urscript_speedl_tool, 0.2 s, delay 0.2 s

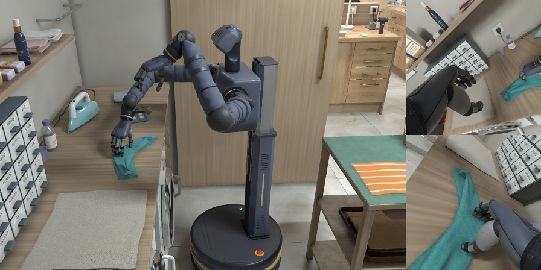R -364 862 1546, -1 100 -1, -32 -1 -95, 70, tips 15 4 124, 20 89 125, 4 89 125, -13 90 122, -27 89 109. L -204 491 1358, -18 98 -3, 97 18 16, 46, tips 15 -16 124, 21 -77 125, 4 -78 125, -12 -78 122, -27 -80 109. Base. Camera 1774, 0 45 89, 100 1 0

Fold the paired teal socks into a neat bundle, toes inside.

speedl(in_tool([0.000, 0.000, 0.000, 0.00, 0.00, 0.00]), a=5) # right
rq_move(70) # right
set_thumb([0.000, 0.000, 0.000]) # right
set_index([0.000, 0.000, 0.000]) # right
set_middle([0.000, 0.000, 0.000]) # right
set_ring([0.000, 0.000, 0.000]) # right
set_little([0.000, 0.000, 0.000]) # right
speedl(in_tool([0.000, 0.000, 0.000, 0.00, 0.00, 0.00]), a=5) # left
rq_move(132) # left
set_thumb([0.000, 0.000, 0.000]) # left
set_index([0.000, 0.000, 0.000]) # left
set_middle([0.000, 0.000, 0.000]) # left
set_ring([0.000, 0.000, 0.000]) # left
set_little([0.000, 0.000, 0.000]) # left
set_base([0.000, 0.000, 0.00])
